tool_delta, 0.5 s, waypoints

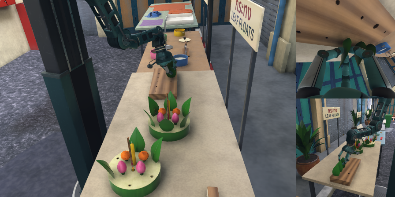R 89 546 1258, 35 87 35, 10 -41 91, 12, tips 0 -14 153, 13 8 153, -13 7 153. Base. Camera 629, -4 50 87, 100 8 0

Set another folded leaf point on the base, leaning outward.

R493508480500500500488t500510494i488493493m511494494
